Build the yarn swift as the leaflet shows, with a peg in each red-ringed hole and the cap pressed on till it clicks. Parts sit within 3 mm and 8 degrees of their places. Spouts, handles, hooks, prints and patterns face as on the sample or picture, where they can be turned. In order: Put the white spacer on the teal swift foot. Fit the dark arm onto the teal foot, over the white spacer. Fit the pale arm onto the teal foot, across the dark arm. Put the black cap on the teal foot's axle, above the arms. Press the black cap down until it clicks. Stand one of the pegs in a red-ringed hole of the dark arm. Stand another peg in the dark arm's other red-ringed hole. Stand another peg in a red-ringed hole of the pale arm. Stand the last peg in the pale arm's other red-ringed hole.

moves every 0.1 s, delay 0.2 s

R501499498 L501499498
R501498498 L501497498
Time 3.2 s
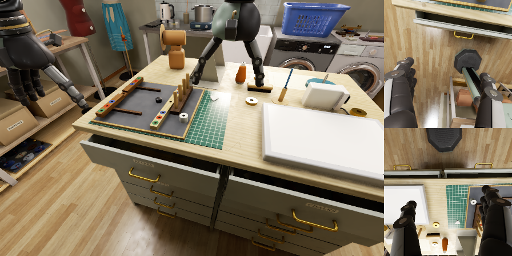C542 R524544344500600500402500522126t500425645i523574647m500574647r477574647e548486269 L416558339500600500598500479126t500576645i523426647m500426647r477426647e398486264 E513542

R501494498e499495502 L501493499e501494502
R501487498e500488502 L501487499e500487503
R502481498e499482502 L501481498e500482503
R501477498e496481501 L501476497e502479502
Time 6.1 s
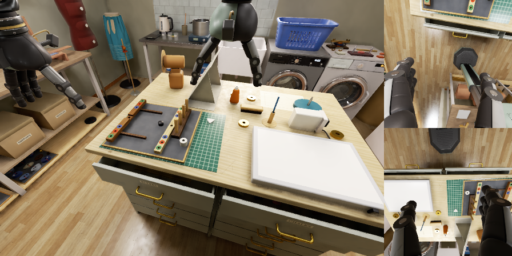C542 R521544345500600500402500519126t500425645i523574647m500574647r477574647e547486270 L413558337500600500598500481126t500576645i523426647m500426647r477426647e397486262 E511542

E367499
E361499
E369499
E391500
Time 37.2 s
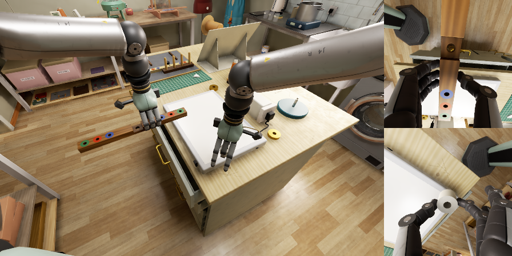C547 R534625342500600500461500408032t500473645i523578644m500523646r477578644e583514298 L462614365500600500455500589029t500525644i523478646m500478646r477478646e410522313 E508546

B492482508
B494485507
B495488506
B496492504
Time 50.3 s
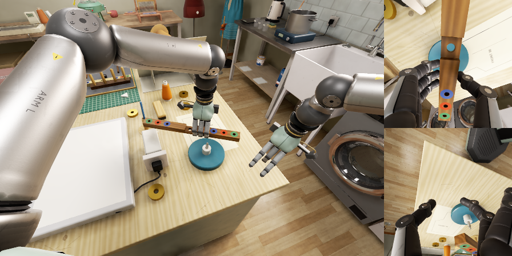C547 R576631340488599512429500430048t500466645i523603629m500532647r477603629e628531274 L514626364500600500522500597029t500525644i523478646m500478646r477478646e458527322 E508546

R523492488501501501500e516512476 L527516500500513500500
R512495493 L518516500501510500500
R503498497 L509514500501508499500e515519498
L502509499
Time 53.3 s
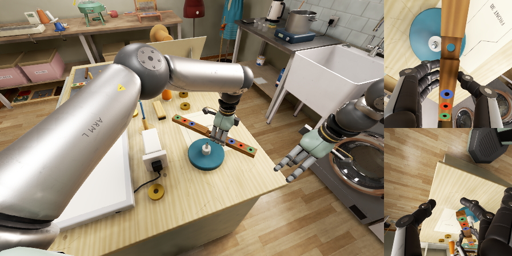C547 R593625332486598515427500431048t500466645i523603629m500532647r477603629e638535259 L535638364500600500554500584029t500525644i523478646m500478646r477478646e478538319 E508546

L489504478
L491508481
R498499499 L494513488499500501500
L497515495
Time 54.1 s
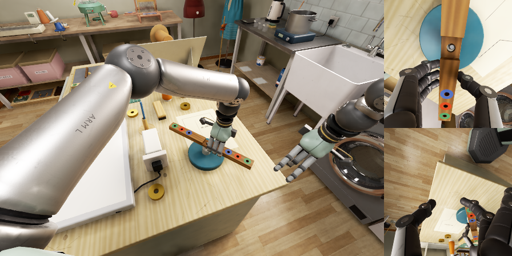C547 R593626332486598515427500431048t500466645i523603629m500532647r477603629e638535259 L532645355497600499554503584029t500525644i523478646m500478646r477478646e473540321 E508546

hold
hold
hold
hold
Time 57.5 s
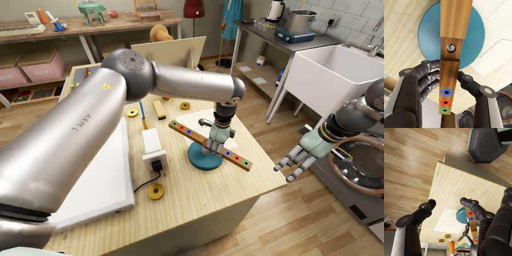C547 R593625332486598515427500431048t500466645i523603629m500532647r477603629e638535260 L531646356500600499554501584029t500525644i523478645m500478646r477478646e469542323 E508546

hold
L498494499
L498488500
L502485506
L507485512
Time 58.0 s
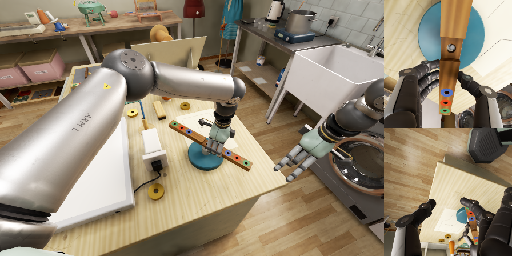C547 R593625332486598515427500431048t500466645i523603629m500532647r477603629e638535260 L531645356500600499554501584029t500525644i523478646m500478646r477478646e469542323 E508546

L509490514
L508496513
L504498507
L500499502
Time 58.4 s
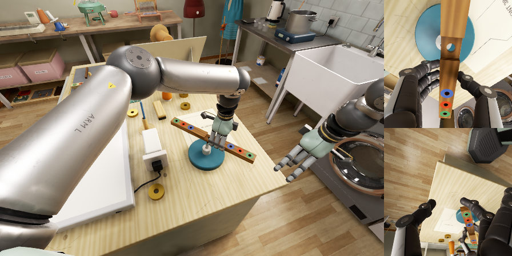C547 R593625332486598515427500431048t500466645i523603629m500532647r477603629e638535259 L534640360501600498554501584029t500525644i523478646m500478646r477478646e475541321 E508546

L498499500
hold
hold
hold
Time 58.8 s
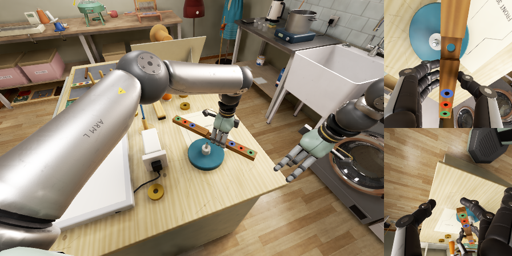C547 R593625332486598515427500431048t500466645i523603629m500532647r477603629e638535259 L535640363501600498554502584029t500525644i523478646m500478646r477478646e477542319 E508546

hold
hold
hold
hold
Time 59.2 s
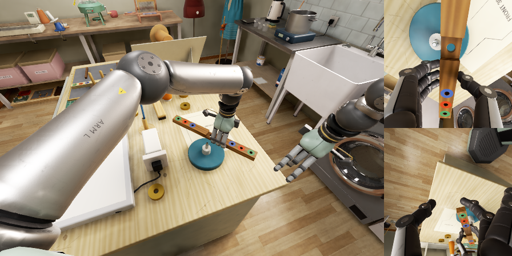C547 R593625332486598515427500431048t500466645i523603629m500532647r477603629e638535259 L536640363501600498554501584029t500525644i523478646m500478646r477478646e478542319 E508546

hold
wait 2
L493499491
L489500484500500499500
L487501481
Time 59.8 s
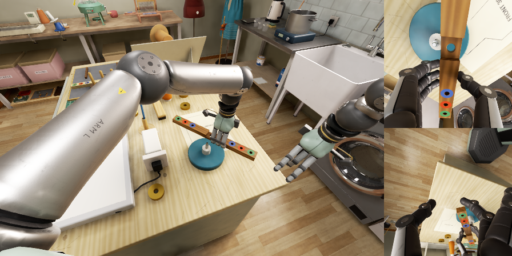C547 R593625332486598515427500431048t500466645i523603629m500532647r477603629e638535259 L535640362501600498554501584029t500525644i523478646m500478646r477478646e477542319 E508546

L488503483
L492507489499500500500
L497511495
L500511499
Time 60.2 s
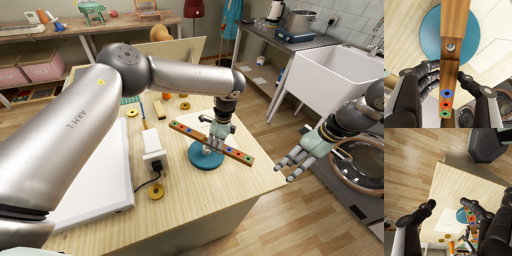C547 R593625332486598515427500431048t500466645i523603629m500532647r477603629e639535259 L531642356502600498554501584029t500525644i523478646m500478646r477478646e468540323 E508546

L499508499
L498503499
Lr500517494
hold
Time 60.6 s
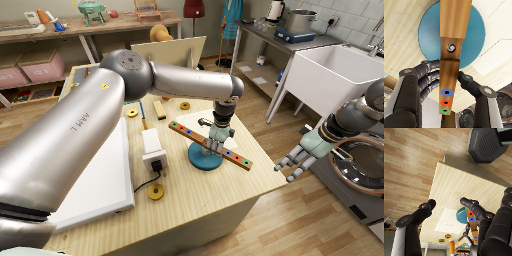C547 R593625332486598515427500431048t500466645i523603629m500532647r477603629e638535259 L531646355501600497554502584029t500525644i523478645m500478646r477478646e468543323 E508546

L498502499
hold
L498501499
L498499499
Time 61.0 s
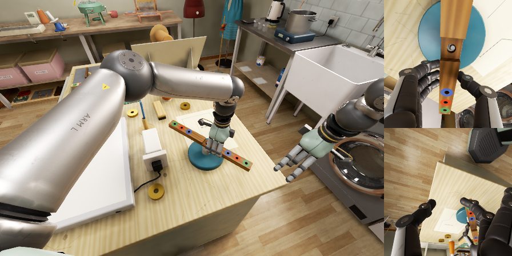C547 R593625332486598515427500431048t500466645i523603629m500532647r477603629e638535260 L531646356501600498554501584029t500525644i523479645m500478646r477478646e469543323 E508546

L498494499
L498488500
L502484506
L507484512
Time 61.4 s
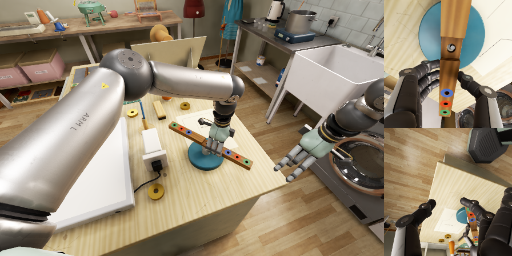C547 R593625332486598515427500431048t500466645i523603629m500532647r477603629e638535259 L531644355501600497554502584029t500525644i523478646m500478646r477478646e469542323 E508546

L508491513
L508496512
L504498508
L500499503501500500500
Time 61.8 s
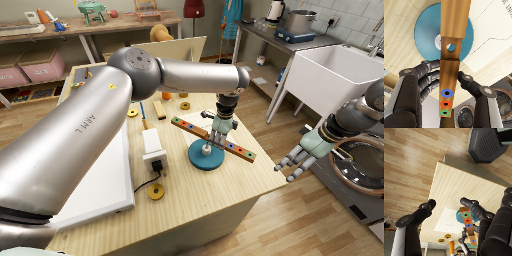C547 R593625332486598515427500431048t500466645i523603629m500532647r477603629e638535259 L534640361502600497554502584029t500525644i523478646m500478646r477478646e473541321 E508546

hold
hold
hold
hold
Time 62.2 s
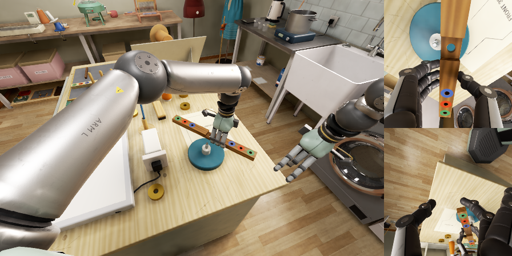C547 R593625332486598515427500431048t500466645i523603629m500532647r477603629e638535259 L535640363502600497554502584029t500525644i523478646m500478646r477478646e476542320 E508546

hold
hold
hold
hold
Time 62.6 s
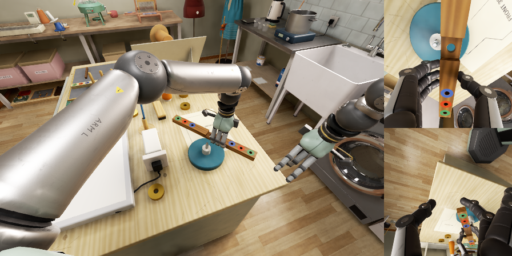C547 R593625332486598515427500431048t500466645i523603629m500532647r477603629e638535259 L535640363502600497554501584029t500525644i523478646m500478646r477478646e476542320 E508546

hold
L494499491
L490500483500500499500
L488502481
L489504484
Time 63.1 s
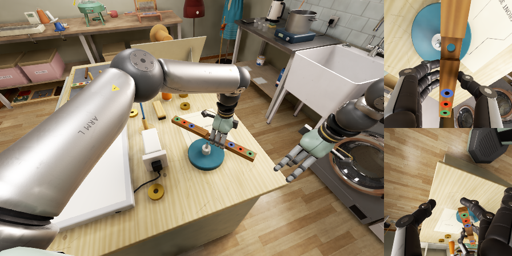C547 R593625332486598515427500431048t500466645i523603629m500532647r477603629e638535259 L534640360502600497554501584029t500525644i523478646m500478646r477478646e474541321 E508546

L493508490499500500500
L497511495
L499511498
L499508499t500470487i500516495
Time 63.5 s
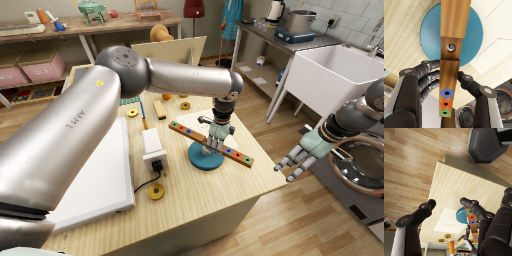C547 R593625332486598515427500431048t500466645i523603629m500532647r477603629e639535259 L531643356503600496554501584029t500525644i523478646m500478646r477478646e467541323 E508546

L499504499
hold
hold
hold
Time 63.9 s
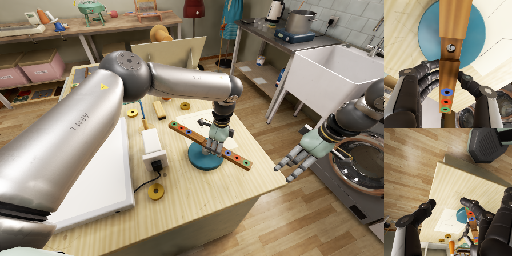C547 R593625332486598515427500431048t500466645i523603629m500532647r477603629e638535260 L531646356502600497554501584029t500525644i523478646m500478646r477478646e468543324 E508546

hold
hold
L498497499
L498492499
L499487500
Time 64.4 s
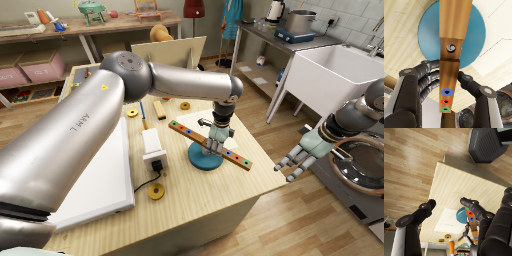C547 R593625332486598515427500431048t500466645i523603629m500532647r477603629e638535260 L531646356502600497554501584029t500525644i523478646m500478646r477478646e468544323 E508546

L501483503
L505487509
L509494513
L508498513
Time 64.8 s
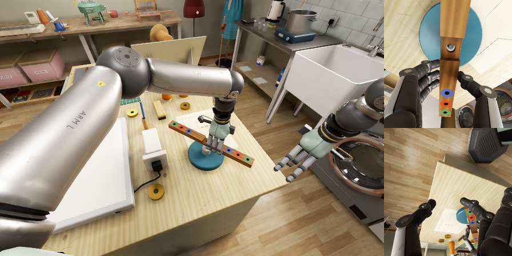C547 R593625332486598515427500431048t500466645i523603629m500532647r477603629e638535259 L531641356503600496554502584029t500525644i523478646m500478646r477478646e468541323 E508546

L506498510501500500500
L502498506
L499498501
hold
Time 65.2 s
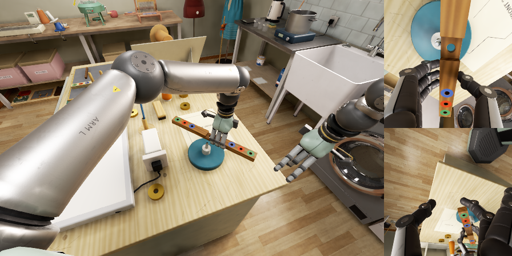C547 R593625332486598515427500431048t500466645i523603629m500532647r477603629e638535259 L535640362503600496554502584029t500525644i523478646m500478646r477478646e475542320 E508546

hold
hold
L499499499
hold
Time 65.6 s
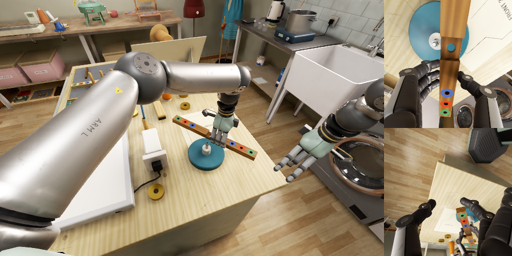C547 R593625332486598515427500431048t500466645i523603629m500532647r477603629e638535259 L536640363503600497554501584029t500525644i523478646m500478646r477478646e476543320 E508546

hold
hold
hold
hold
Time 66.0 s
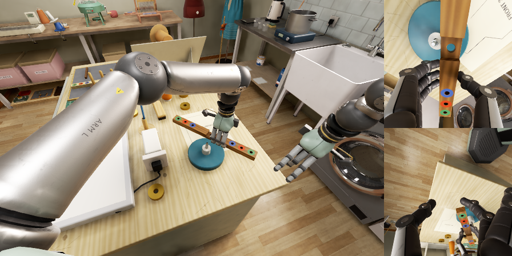C547 R593625332486598515427500431048t500466645i523603629m500532647r477603629e638535259 L536640363503600497554501584029t500525644i523478646m500478646r477478646e476543320 E508546

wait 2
L494499491
L489500484
L486501481499500500500
L487503483
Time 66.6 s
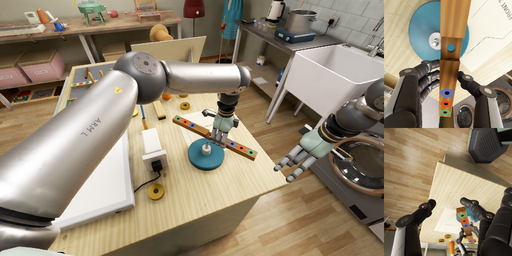C547 R593625332486598515427500431048t500466645i523603629m500532647r477603629e638535259 L535640362503600497554501584029t500525644i523478646m500478646r477478646e474542321 E508546

L492508489
L497511495
L499511499
L499508499
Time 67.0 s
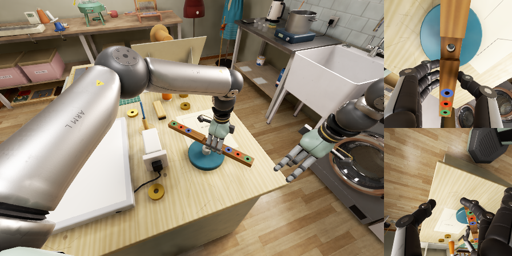C547 R593625332486598515427500431048t500466645i523603629m500532647r477603629e639535259 L531642356503600496554502584029t500525644i523478646m500478646r477478646e467542323 E508546

L499504499
hold
hold
hold
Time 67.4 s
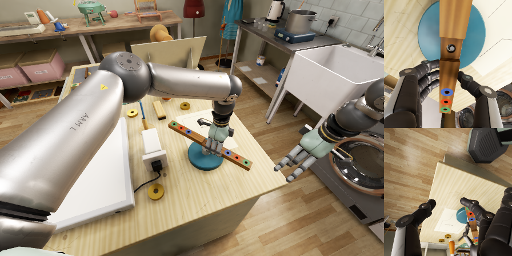C547 R593625332486598515427500431048t500466645i523603629m500532647r477603629e638535259 L531646356503600496554502584029t500525644i523478646m500478646r477478646e467544323 E508546

hold
hold
L498494498
L499487499
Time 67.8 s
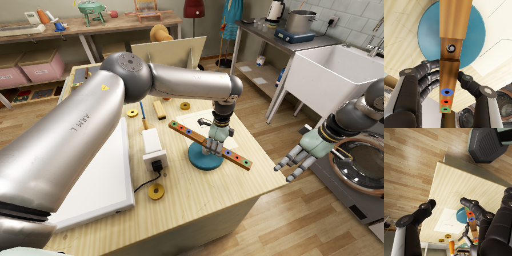C547 R593625332486598515427500431048t500466645i523603629m500532647r477603629e638535260 L531646356502600496554502584029t500525644i523478646m500478646r477478646e468544323 E508546

L503485505
L507485511
L509490513
L508495513
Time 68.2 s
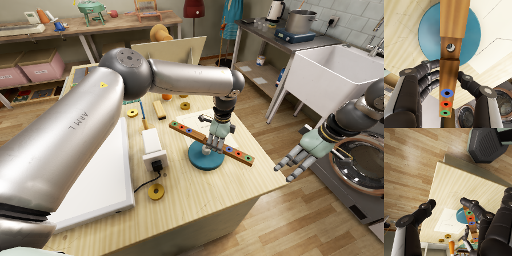C547 R593625332486598515427500431048t500466645i523603629m500532647r477603629e638535259 L532641357503600496554502584029t500525644i523478646m500478646r477479646e469542323 E508546

L504498508
L500499503
hold
hold
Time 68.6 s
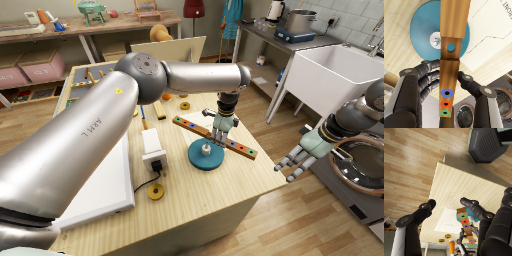C547 R593625332486598515427500431048t500466645i523603629m500532647r477603629e638535259 L535640362503600495554502584029t500525644i523478646m500478646r477478646e476543320 E508546

hold
hold
hold
hold
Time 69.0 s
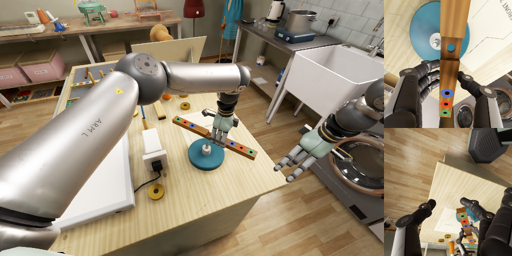C547 R593625332486598515427500431048t500466645i523603629m500532647r477603629e638535259 L535640363503600495554502584029t500525644i523478646m500478646r477478646e476543320 E508546

hold
hold
hold
L495499493
L491499487
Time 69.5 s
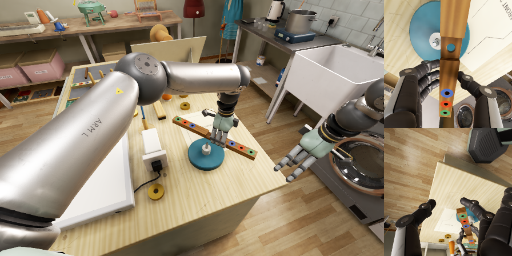C547 R593625332486598515427500431048t500466645i523603629m500532647r477603629e638535259 L535640363503600496554502584029t500525644i523478646m500478646r477478646e476543320 E508546

L490499485
L491500487
L493502489
L495504491
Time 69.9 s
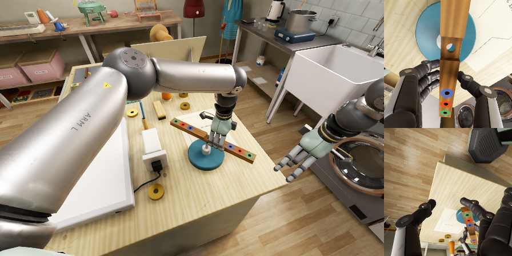C547 R593625332486598515427500431048t500466645i523603629m500532647r477603629e638535259 L533640359503600496554502584029t500525644i523478646m500478646r477478646e470542322 E508546

L496505494
L498506497
L498505499
L498504499
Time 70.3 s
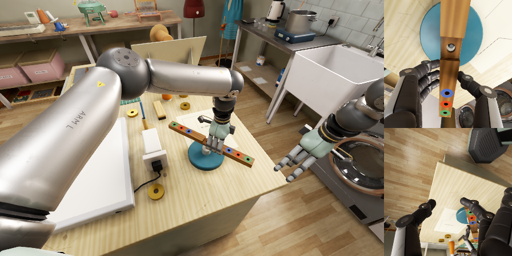C547 R593625332486598515427500431048t500466645i523603629m500532647r477603629e638535259 L531642356503600496554502584029t500525644i523478646m500478646r477478646e467542323 E508546

L498502499
hold
hold
hold
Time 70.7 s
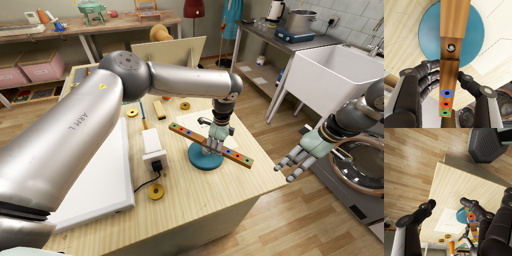C547 R593625332486598515427500431048t500466645i523603629m500532647r477603629e638535259 L531644356503600496554502584029t500525644i523478646m500478646r477478646e467543323 E508546

hold
L499499499
L499500500
hold
L499501499
L499502498
L498503498
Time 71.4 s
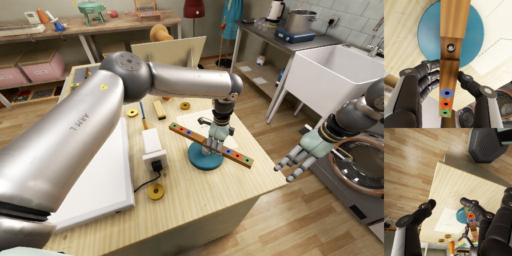C547 R593625332486598515427500431048t500466645i523603629m500532647r477603629e638535259 L531645356503600496554502584029t500525644i523478646m500478646r477478646e468544323 E508546

hold
hold
hold
L499504499
